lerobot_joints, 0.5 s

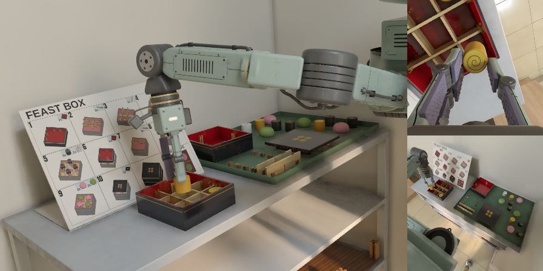R joints -100 106 86 89 -101 -103 124, 511 453 114, -16 6 -98, -90 40 17, 32. Torso joints 618. Base. Camera -222 1027 458, 71 -64 -28, -69 -72 -10
{"j1.pos": -99.5, "j2.pos": 105.9, "j3.pos": 85.5, "j4.pos": 88.9, "j5.pos": -100.9, "j6.pos": -103.3, "j7.pos": 124.3, "grip.pos": 27, "t1.pos": 617.5, "forward.pos": 0.0, "left.pos": 0.0, "turn_left.pos": 0.0}

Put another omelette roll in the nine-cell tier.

{"j1.pos": -99.3, "j2.pos": 105.4, "j3.pos": 86.0, "j4.pos": 88.8, "j5.pos": -99.6, "j6.pos": -102.7, "j7.pos": 124.8, "grip.pos": 26, "t1.pos": 617.6, "forward.pos": 0.0, "left.pos": 0.0, "turn_left.pos": 0.0}
